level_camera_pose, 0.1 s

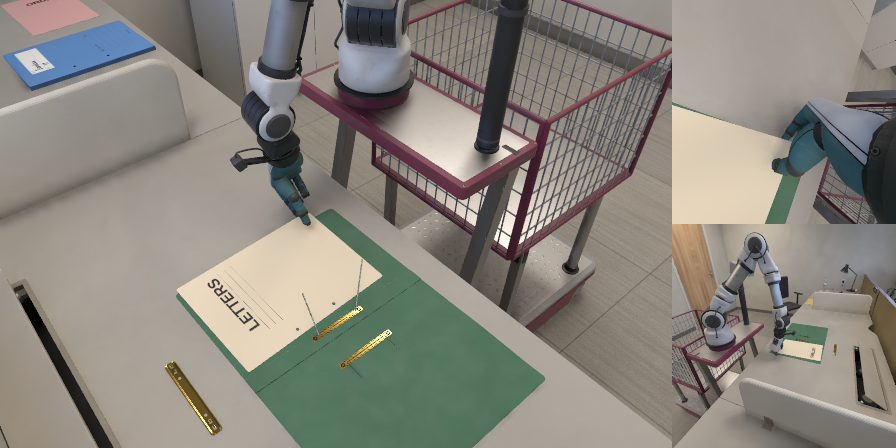R -76 776 850, 43 81 -39, -29 53 80, 17, tips 14 24 125, 15 70 125, 7 43 74, -10 40 66. Camera 1555, -1 68 73, 100 1 0
R481694462543581461471553580017t500500500i500500500m500500500r500500500

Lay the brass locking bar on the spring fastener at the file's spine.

R479694465542583465471549582017
